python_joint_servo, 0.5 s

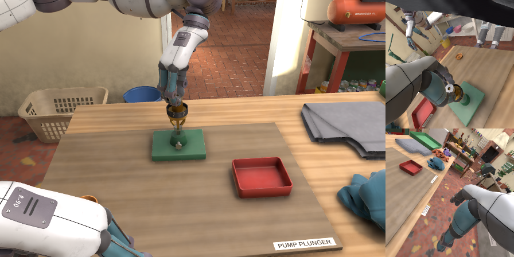R joints 114 55 -55 125 -116 98 -121, 684 -200 216, 0 0 -100, 100 0 0, 119, tips 21 -14 152, 30 130 154, 6 130 155. L joints 148 44 -114 70 143 -92 -94, 793 298 189, -1 2 -100, 44 90 1, 22, tips 22 -36 153, 34 -77 154, 9 -79 154. Torso joints 283. Camera 812 -402 581, 3 81 -58, 100 -3 0
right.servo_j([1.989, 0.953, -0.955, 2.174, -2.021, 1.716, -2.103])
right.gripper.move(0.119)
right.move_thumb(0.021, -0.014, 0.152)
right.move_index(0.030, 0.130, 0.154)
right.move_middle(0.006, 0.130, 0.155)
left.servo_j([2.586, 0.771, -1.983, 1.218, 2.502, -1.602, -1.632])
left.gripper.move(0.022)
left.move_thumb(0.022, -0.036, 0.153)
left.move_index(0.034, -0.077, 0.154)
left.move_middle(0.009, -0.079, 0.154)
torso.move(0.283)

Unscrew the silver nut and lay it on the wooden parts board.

right.servo_j([1.987, 0.953, -0.957, 2.172, -2.023, 1.714, -2.104])
left.servo_j([2.803, 0.976, -2.179, 1.603, 2.266, -0.934, -0.649])
left.gripper.move(0.008)
left.move_thumb(0.022, -0.049, 0.149)
left.move_index(0.033, -0.070, 0.152)
left.move_middle(0.008, -0.072, 0.151)
torso.move(0.285)
